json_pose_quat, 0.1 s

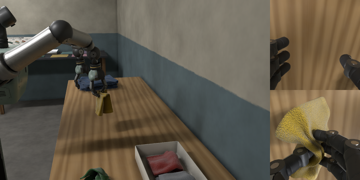R 533 -8 235, 9 1 -100, -100 -1 -9, 5, tips 0 -8 143, 23 6 145, 0 15 147, -23 7 145. L 457 331 200, 14 -1 -99, 99 -2 14, 79, tips 0 49 145, 23 -48 147, 0 -48 147, -23 -48 147. Base. Camera 458 -1401 674, 19 94 -29, 98 -20 0
{"right": {"position": [0.533, -0.008, 0.235], "rotation": [0.034, -0.709, 0.704, -0.030], "gripper": 0.005, "thumb": [0.000, -0.008, 0.143], "index": [0.023, 0.006, 0.145], "middle": [0.000, 0.015, 0.147], "ring": [-0.023, 0.007, 0.145]}, "left": {"position": [0.457, 0.331, 0.200], "rotation": [0.052, 0.711, 0.699, 0.048], "gripper": 0.079, "thumb": [0.000, 0.049, 0.145], "index": [0.023, -0.048, 0.147], "middle": [0.000, -0.048, 0.147], "ring": [-0.023, -0.048, 0.147]}, "base": [0.000, 0.000, 0.000]}

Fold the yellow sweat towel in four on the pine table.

{"right": {"position": [0.532, -0.011, 0.236], "rotation": [0.033, -0.700, 0.713, -0.030], "gripper": 0.000, "thumb": [0.000, 0.004, 0.137], "index": [0.023, 0.002, 0.143], "middle": [0.000, 0.002, 0.143], "ring": [-0.023, 0.003, 0.143]}, "left": {"gripper": 0.080, "thumb": [0.000, 0.050, 0.145]}}
